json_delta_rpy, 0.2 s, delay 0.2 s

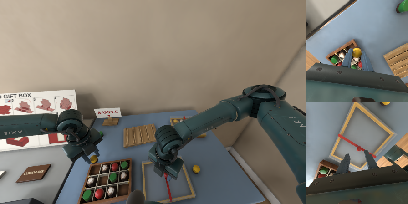R 290 -75 68, 0 1 -100, -69 -72 -1, 44. L 382 211 83, 1 0 -100, 73 -68 0, 26. Base. Camera 117 -12 518, 83 -11 -55, -13 -99 0

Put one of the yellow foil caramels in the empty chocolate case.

{"right": {"position": {"x": 4.1, "y": -45.0, "z": 0.0}}, "left": {"position": {"x": -3.1, "y": 0.2, "z": -1.3}, "grip": 0.21}}
